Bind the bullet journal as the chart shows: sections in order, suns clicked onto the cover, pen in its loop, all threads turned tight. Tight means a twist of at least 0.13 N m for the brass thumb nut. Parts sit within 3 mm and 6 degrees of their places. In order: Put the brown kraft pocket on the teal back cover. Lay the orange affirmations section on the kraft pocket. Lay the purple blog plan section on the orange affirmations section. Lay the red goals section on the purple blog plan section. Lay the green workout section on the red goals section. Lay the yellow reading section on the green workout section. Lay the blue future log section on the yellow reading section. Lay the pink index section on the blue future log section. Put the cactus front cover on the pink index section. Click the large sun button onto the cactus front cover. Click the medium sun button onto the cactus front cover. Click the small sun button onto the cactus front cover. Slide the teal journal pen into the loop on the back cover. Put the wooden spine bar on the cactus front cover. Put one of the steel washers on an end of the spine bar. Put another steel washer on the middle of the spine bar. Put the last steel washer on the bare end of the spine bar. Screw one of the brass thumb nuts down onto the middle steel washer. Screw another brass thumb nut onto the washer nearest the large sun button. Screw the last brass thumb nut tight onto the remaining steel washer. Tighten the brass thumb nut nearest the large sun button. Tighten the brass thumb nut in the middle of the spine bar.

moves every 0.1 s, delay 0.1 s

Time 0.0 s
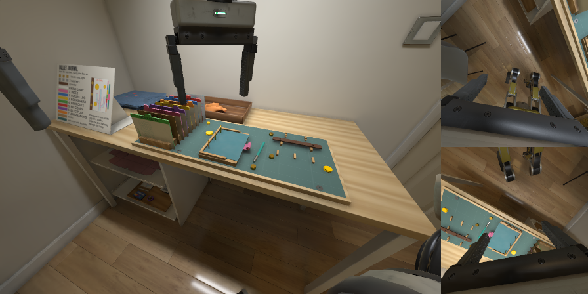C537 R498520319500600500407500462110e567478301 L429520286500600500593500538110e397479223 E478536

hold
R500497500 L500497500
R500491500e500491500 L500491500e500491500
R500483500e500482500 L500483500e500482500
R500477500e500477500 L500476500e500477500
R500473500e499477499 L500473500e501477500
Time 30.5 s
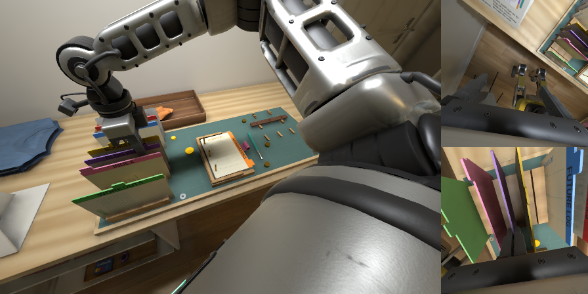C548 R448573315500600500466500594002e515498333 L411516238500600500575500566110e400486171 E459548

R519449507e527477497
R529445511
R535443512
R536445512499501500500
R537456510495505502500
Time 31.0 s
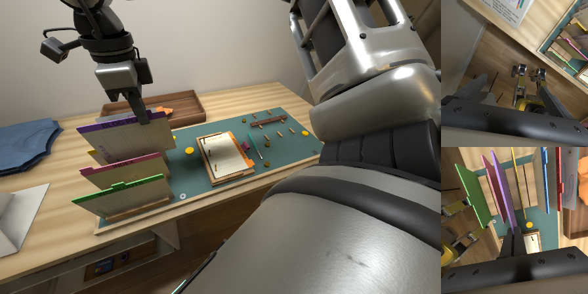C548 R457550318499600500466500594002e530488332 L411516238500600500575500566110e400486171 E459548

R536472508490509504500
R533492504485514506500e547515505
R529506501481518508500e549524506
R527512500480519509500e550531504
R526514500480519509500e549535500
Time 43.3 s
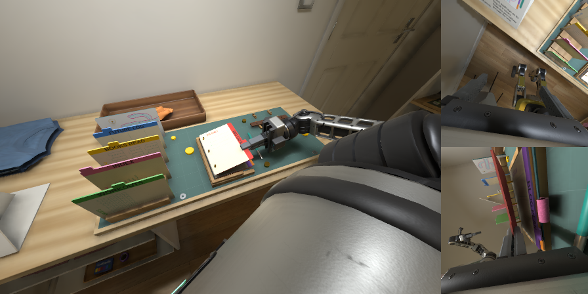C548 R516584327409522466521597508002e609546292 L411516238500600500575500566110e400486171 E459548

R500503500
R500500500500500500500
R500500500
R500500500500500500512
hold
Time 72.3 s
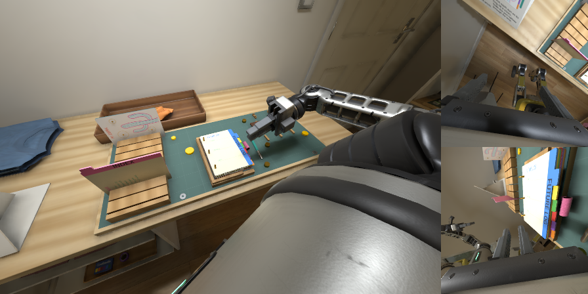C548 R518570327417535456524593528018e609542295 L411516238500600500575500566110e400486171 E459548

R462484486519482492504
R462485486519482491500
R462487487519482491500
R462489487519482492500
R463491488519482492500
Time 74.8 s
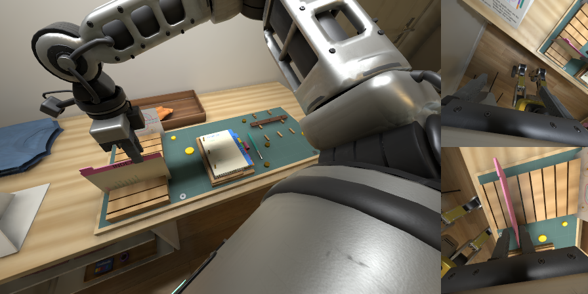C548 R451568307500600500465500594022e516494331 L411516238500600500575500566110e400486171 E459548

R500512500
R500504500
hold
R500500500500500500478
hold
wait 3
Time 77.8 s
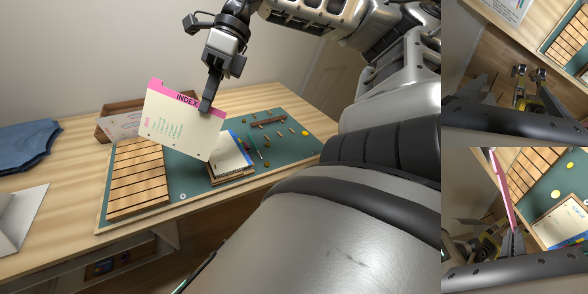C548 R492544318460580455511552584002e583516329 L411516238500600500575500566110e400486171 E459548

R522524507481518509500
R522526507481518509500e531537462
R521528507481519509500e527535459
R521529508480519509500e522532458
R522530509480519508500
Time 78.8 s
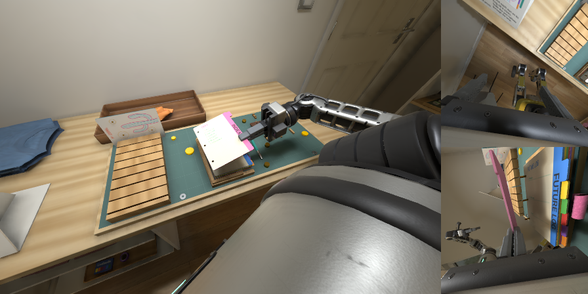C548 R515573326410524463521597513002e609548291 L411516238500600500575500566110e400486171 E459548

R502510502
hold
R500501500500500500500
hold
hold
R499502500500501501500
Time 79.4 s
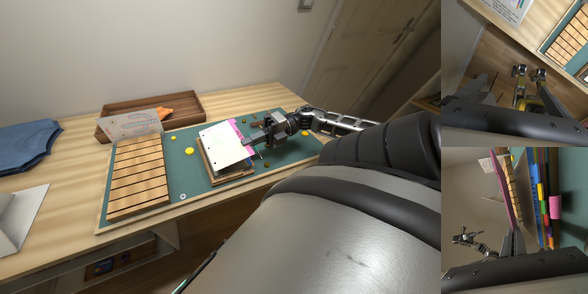C548 R517578327408521466520598507002e608550289 L411516238500600500575500566110e400486171 E459548

R499505500
R500507500
R500508500
R500509501
R500509501
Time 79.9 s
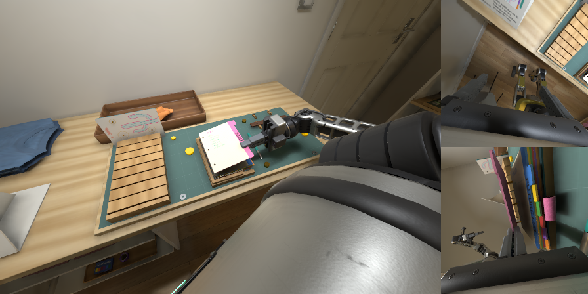C548 R516581327408520467519598507002e608551289 L411516238500600500575500566110e400486171 E459548

R500507500
hold
hold
hold
R499500500500500500512
hold
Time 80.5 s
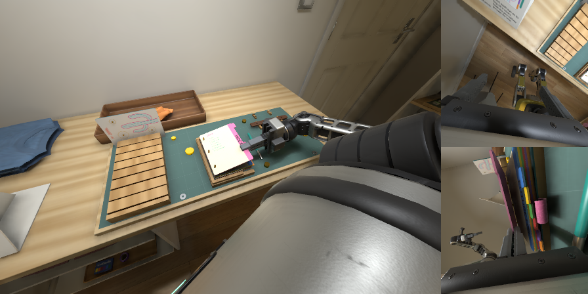C548 R517584327408520467519598507002e608551290 L411516238500600500575500566110e400486171 E459548

hold
hold
R507499503
R519499507
R527495509e503499492
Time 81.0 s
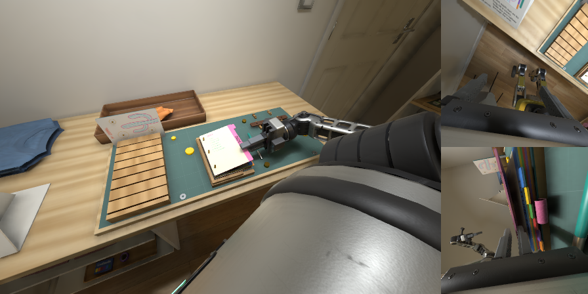C548 R516584327408520466519598507014e608551290 L411516238500600500575500566110e400486171 E459548

R527486509e503499491
R512476508503497498500
R489469507508492496500
R469470506513487494504
R459476507517483492500
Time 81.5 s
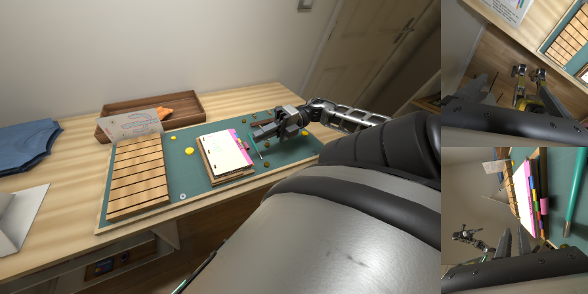C548 R524574332410525463521597513014e609547290 L411516238500600500575500566110e400486171 E459548

R454480509519482491500e479462558
R453483509519482491500e470458559
R452485508519482492504
R453485509519482492500
R454486510519482491500
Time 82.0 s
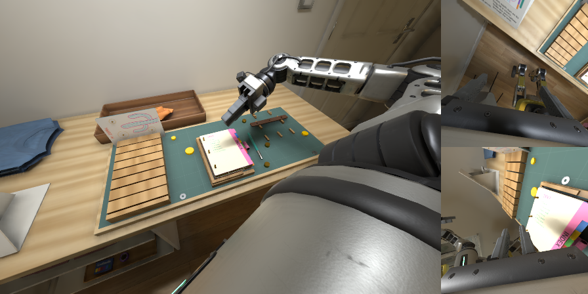C548 R501564336431553450525582552022e595529320 L411516238500600500575500566110e400486171 E459548

R454488510519482491500
R454490511519482492500
R454492511519482492500
R454494512520482491500
R454496512520482491500e432472507
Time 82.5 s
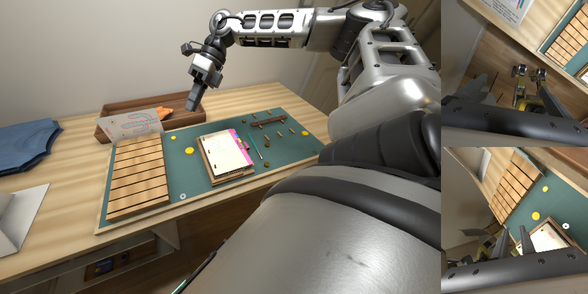C548 R476557342459579454512554583022e564511338 L411516238500600500575500566110e400486171 E459548

R454498512519483491500e431476500
R454499513519483491500e431482494
R453500514519482492500
R453500515520482492500
R456503515519483492500
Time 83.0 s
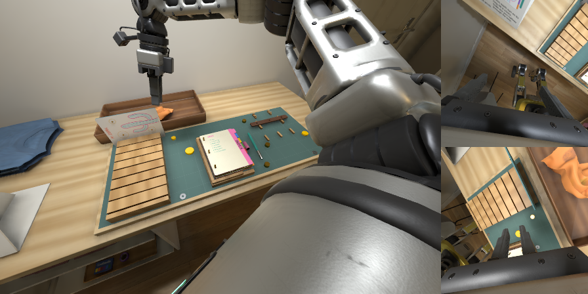C548 R451556349486596477487522597022e526500338 L411516238500600500575500566110e400486171 E459548

R460507513517485492500
R471511509512489495500
R486515505506494498500
R498514504
R501507502501500500500
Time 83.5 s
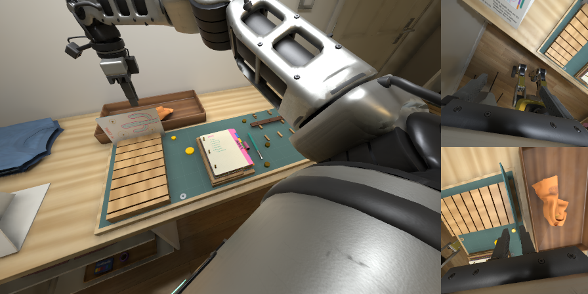C548 R433560354500600499465501594022e501504328 L411516238500600500575500566110e400486171 E459548

hold
hold
hold
R500509500
R500518500
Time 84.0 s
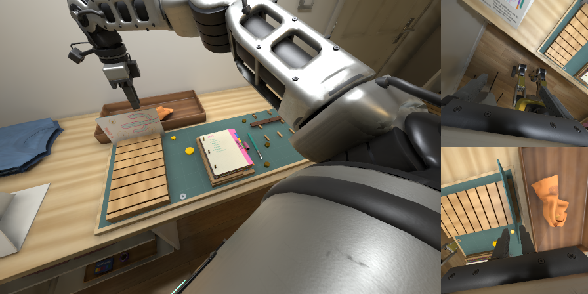C548 R433562354500600500465500594022e501504328 L411516238500600500575500566110e400486171 E459548

R500522500
R500520500
R500512500
hold
hold
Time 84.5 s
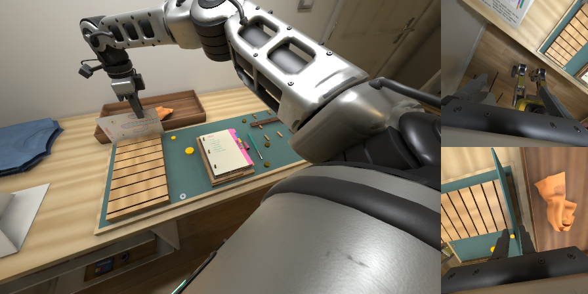C548 R433571354500600500465500594022e501508330 L411516238500600500575500566110e400486171 E459548

R500500500500500500478
hold
hold
hold
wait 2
R503482501
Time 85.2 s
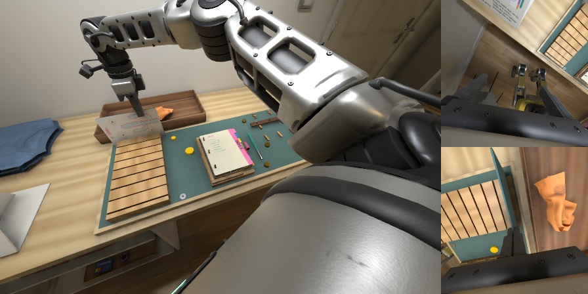C548 R433571354500600500465500594001e501508330 L411516238500600500575500566110e400486171 E459548

R508462503
R519448507
R530444511e526470502
R535442513e529470501
R536445511499501500500e529475500
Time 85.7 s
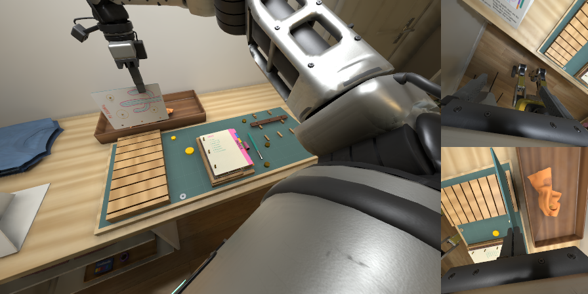C548 R443548358500600500465500594001e508498330 L411516238500600500575500566110e400486171 E459548

R538458504494505502500e535482503
R541474496489510505500
R540493488484515507500
R536507481481518508500
R534513478480519509500
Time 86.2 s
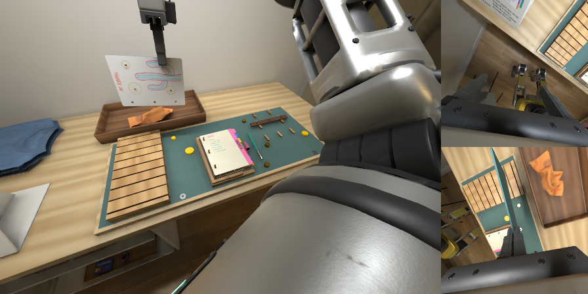C548 R463533357490598484481514597001e530490334 L411516238500600500575500566110e400486171 E459548

R534514478480519509500
R534516478479519509500
R533518479479519509500
R532519480479520509500
R532521481479520509500
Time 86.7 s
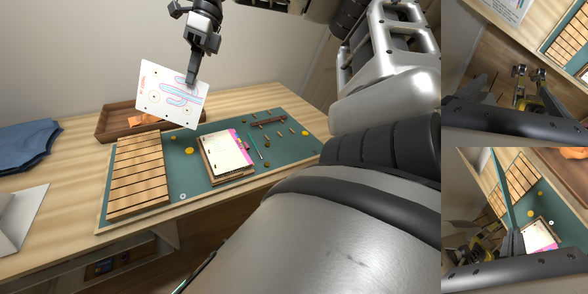C548 R480541346467585460506545589001e562503336 L411516238500600500575500566110e400486171 E459548

R532523482479519509500
R531525483480518509500
R531527484480519509500
R530529484480519509500
R530530485480519510500
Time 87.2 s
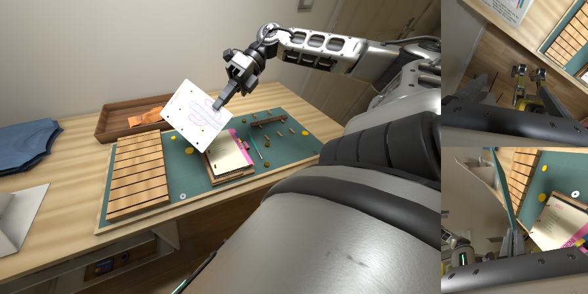C548 R497553336437559450524577560001e591525324 L411516238500600500575500566110e400486171 E459548

R531530486480519510500
R531531487480518509500
R530530487481517508500e520525450
R524528490485514507500e513519460
R516524493490510505500e507511474
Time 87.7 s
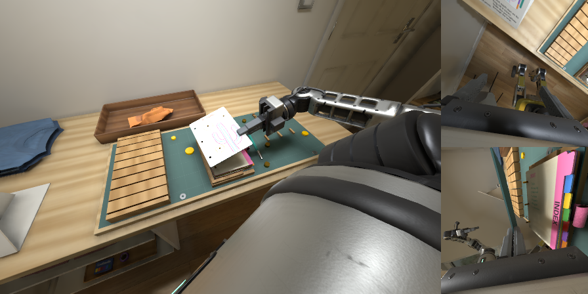C548 R515571328411526462522596515001e608541297 L411516238500600500575500566110e400486171 E459548

R508517497495505502500e502506489
R503510500
R501505500
hold
hold
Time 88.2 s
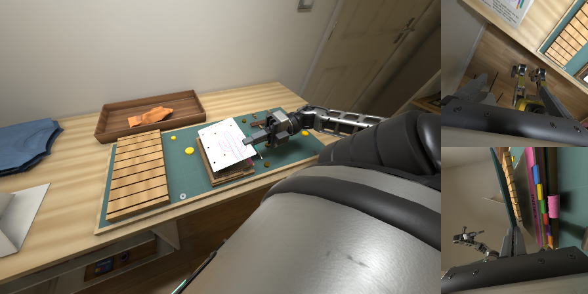C548 R518578327408521466519598508001e609545290 L411516238500600500575500566110e400486171 E459548

hold
R500502501499500500500
R500505501
R500506501
R500506500
R500507500
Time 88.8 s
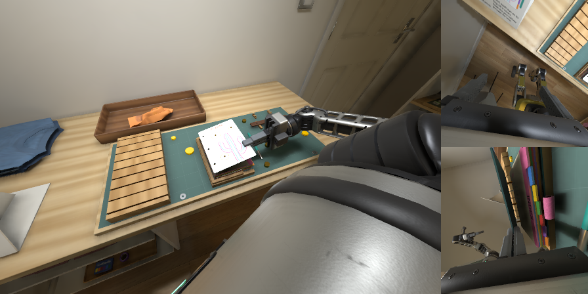C548 R518580327408521466519598507001e609545291 L411516238500600500575500566110e400486171 E459548

R500508500
hold
hold
R500500500
hold
R500500500500500500513
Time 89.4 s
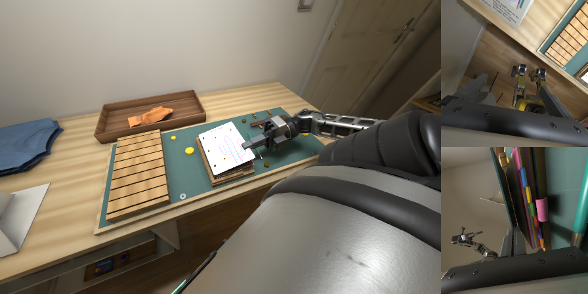C548 R518582327408520466519598507001e609545292 L411516238500600500575500566110e400486171 E459548

hold
hold
hold
R502500501
R512500505
R523499509
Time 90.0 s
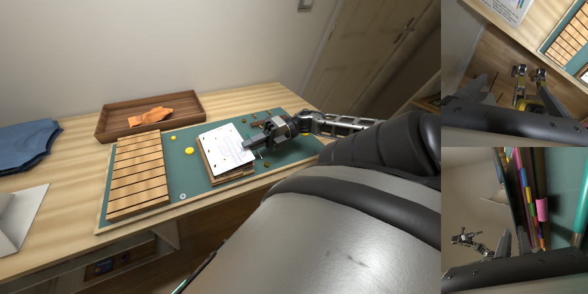C548 R518582327408520466519598507014e609545292 L411516238500600500575500566110e400486171 E459548

R527491510
R522483509500500498503e503497492
R501480507499504490500
R479482506498509482505
R462492506498513475500
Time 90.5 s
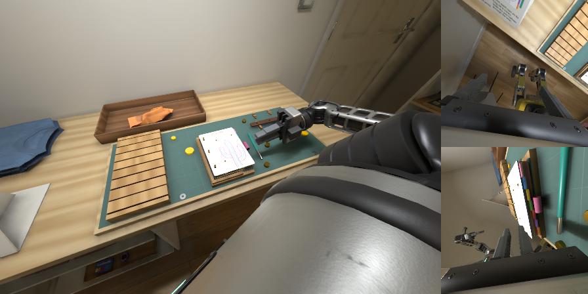C548 R527577332409526468526596506017e610543289 L411516238500600500575500566110e400486171 E459548

R457502507498515471505
R459506506498515472500
R462505505498514475500e483473541 Le500500501
R464504503498513477505e476482545
R466505502497512478500
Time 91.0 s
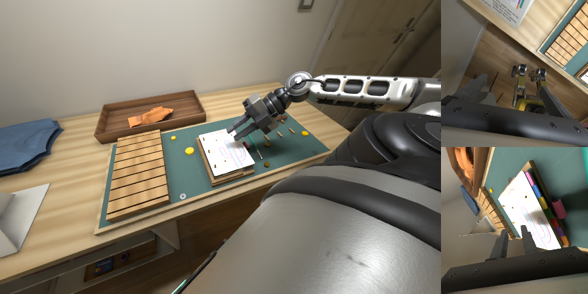C548 R507576335427567488568573491027e607527303 L411516238500600500575500566110e400486171 E459548

R467504504498513478505
R465505505498514475500
R462503505498515472505e427508558
R460503505498516471500
R460502504498517471500
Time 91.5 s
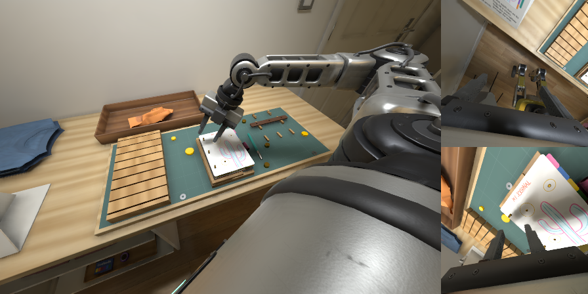C548 R488579337462592498588536470042e580528332 L411516238500600500575500566110e399486171 E459548

R466508502499514475500
R476520500499509482500
R488528500499505490500
R496530500
R499524500
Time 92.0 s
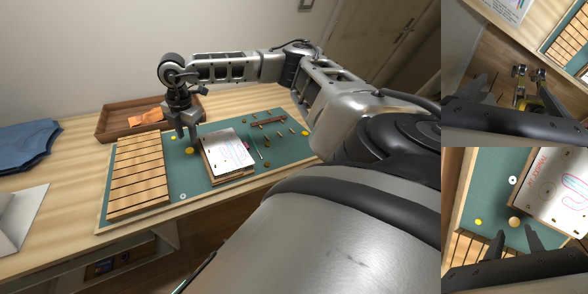C548 R472586338500600500587500450042e545530344 L411516238500600500575500566110e400486171 E459548

R500514500
R500506500
R500503500
hold
hold
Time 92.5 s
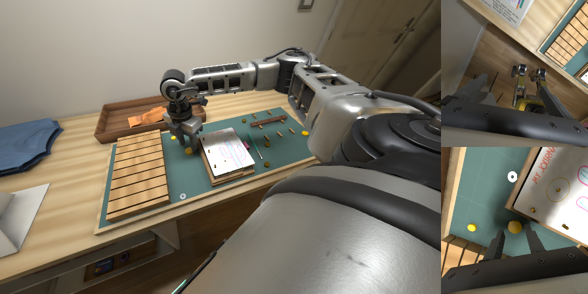C548 R472593338500600500587500450042e544533344 L411516238500600500575500566110e400486171 E459548

hold
R501505499501500499500
R501511499
R501513499
R500512500
R500507500
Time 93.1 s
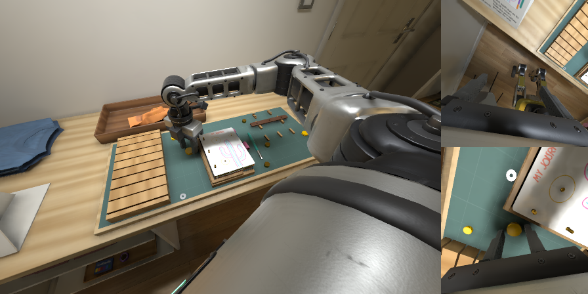C548 R472597338501600501587500450042e544534343 L411516238500600500575500566110e400486171 E459548

R500503500
hold
R500500500500500500460
R500500500500500500460
R500500500500500500469
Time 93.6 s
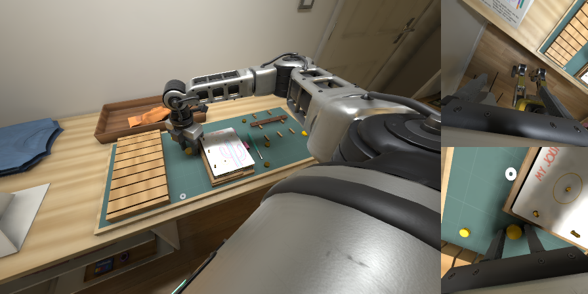C548 R472599338501600501587500450031e543535343 L411516238500600500575500566110e400486171 E459548

hold
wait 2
R500484500
R501468500
R501456500500499500500
R504455500500496500500
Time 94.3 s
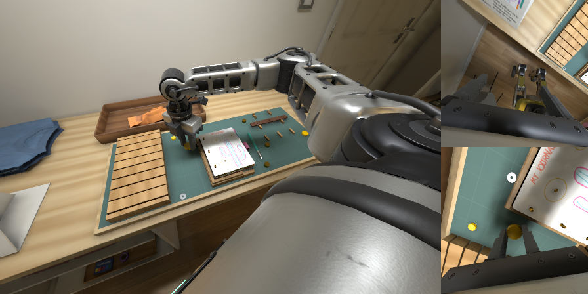C548 R472592338500600501587500450030e544533344 L411516238500600500575500566110e400486171 E459548

R515467502500485500500
R528485504499474500500e527492498
R534496506499469499500e534496495
R535499505500468500500e534498493
R534500505500468500500
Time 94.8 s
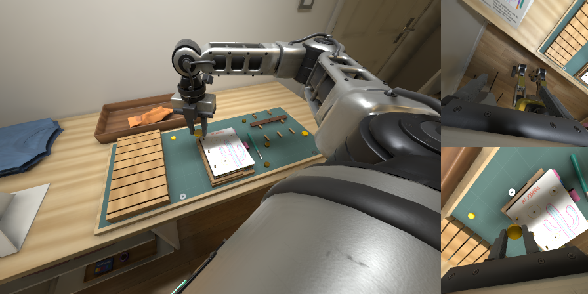C548 R483579340500600500598500481030e554527342 L411516238500600500575500566110e400486171 E459548

R532503505500470500500
R523513504500479499500
R512522502500488499500
R504518500
R501509500
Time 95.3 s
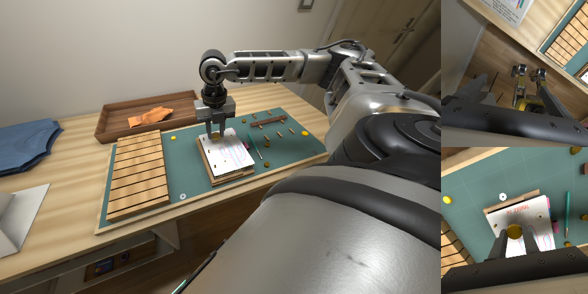C548 R497585342501600500597499526030e568528338 L411516238500600500575500566110e400486171 E459548

hold
R500502500
hold
hold
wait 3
R500502500
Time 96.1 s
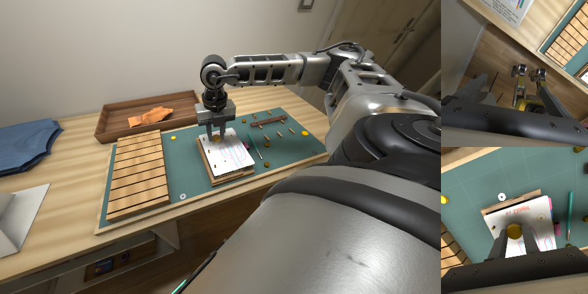C548 R497586342501600500597499526030e568529338 L411516238500600500575500566110e400486171 E459548

R500504501500499501500
R500505501
R501505500
R500505499
R500505500
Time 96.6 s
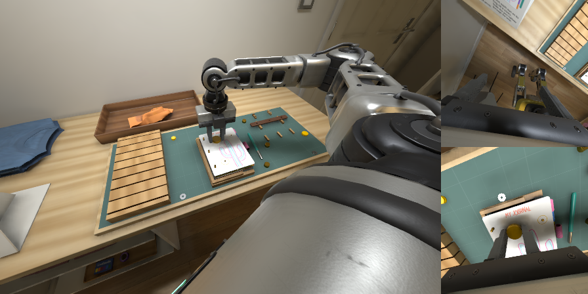C548 R497588342500600500596500527030e569530338 L411516238500600500575500566110e400486171 E459548

R500506500
hold
R501503500
R501500500
R501498500
R500497500
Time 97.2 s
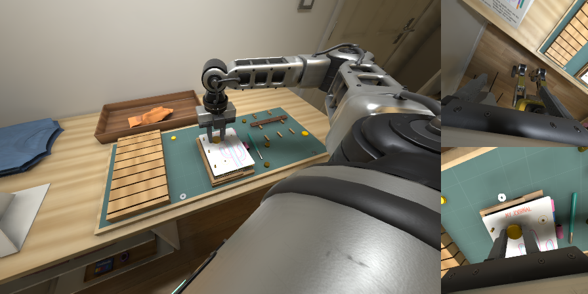C548 R497589342500600500596500527030e569530338 L411516238500600500575500566110e400486171 E459548

hold
hold
hold
R500501499
R500503499500500500510
hold
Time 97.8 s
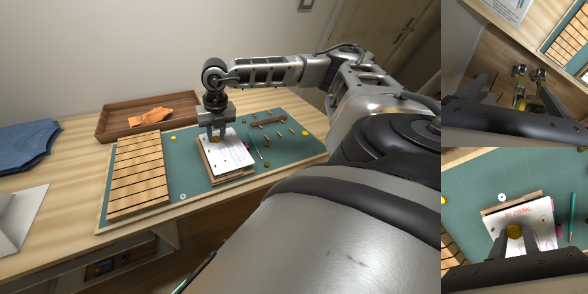C548 R497588342500600500596500527030e569530338 L411516238500600500575500566110e400486171 E459548

hold
hold
R501497501
R504484501
R512472503
R532477507
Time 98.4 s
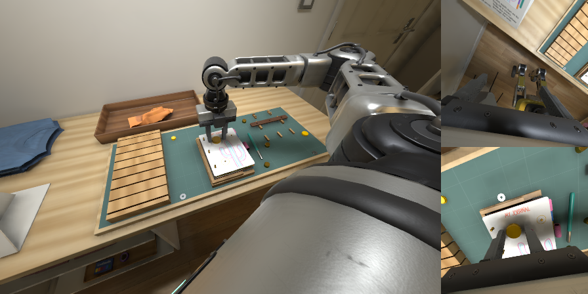C548 R497586342500600500596500527040e570529338 L411516238500600500575500566110e400486171 E459548

R553490512
R563497514
R565500514500500500497
R564500514500500499497
R564500515e535499460
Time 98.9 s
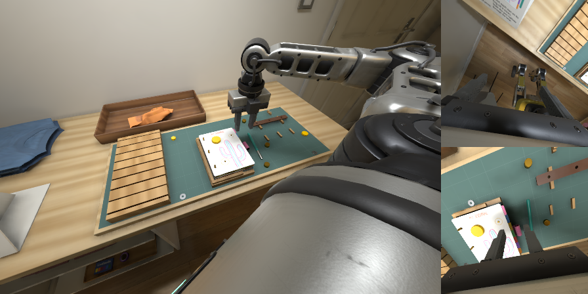C548 R524580348499600500596501527037e592527323 L411516238500600500575500566110e400486171 E459548

R564500515e530501461
R565500514e525502463
R564500514e519500466
R564501515e515500471
R564501515e510500477
